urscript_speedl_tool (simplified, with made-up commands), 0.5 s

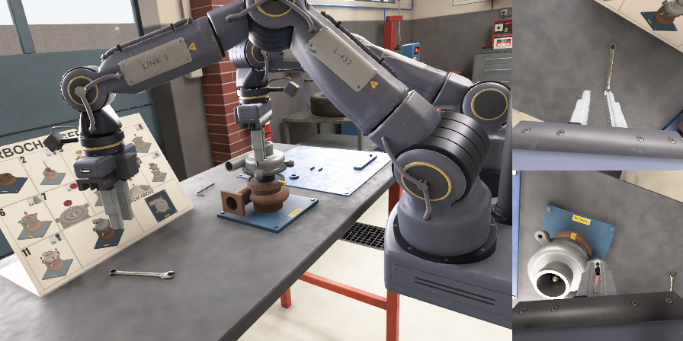R -14 229 794, 0 100 0, -27 0 -96, 8. L -264 256 579, 0 100 1, 21 -1 98, 22. Base. Camera 394, -3 32 95, 100 10 0

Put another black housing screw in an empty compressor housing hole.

right: speedl(in_tool([0.000, -0.002, 0.006, 0.00, 0.00, 0.00]), a=5)
right: rq_move(254)
left: speedl(in_tool([0.000, 0.000, 0.000, 0.00, 0.00, 0.00]), a=5)
left: rq_move(204)
set_base([0.000, 0.000, 0.000])
